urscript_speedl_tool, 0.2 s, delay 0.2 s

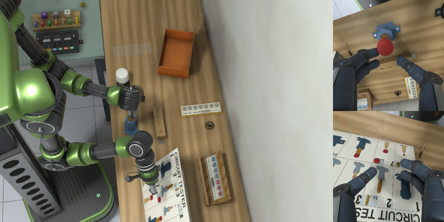R -9 1607 506, 0 100 0, -41 0 91, 42, tips 0 -30 145, 12 29 147, -12 29 146. L -71 1679 850, 0 100 0, 22 0 98, 30, tips 0 24 145, 12 -24 147, -12 -23 146. Camera 2705, 3 89 45, 100 -4 0

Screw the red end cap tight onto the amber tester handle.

speedl(in_tool([0.001, -0.002, 0.000, 0.00, 0.00, 0.00]), a=5) # right
rq_move(171) # right
set_thumb([0.000, 0.000, 0.000]) # right
set_index([0.000, 0.000, 0.000]) # right
set_middle([0.000, 0.000, 0.000]) # right
speedl(in_tool([0.136, 0.062, -0.002, 0.00, 0.00, 0.00]), a=5) # left
rq_move(196) # left
set_thumb([0.000, 0.000, 0.000]) # left
set_index([0.000, 0.006, -0.001]) # left
set_middle([0.000, 0.000, 0.000]) # left
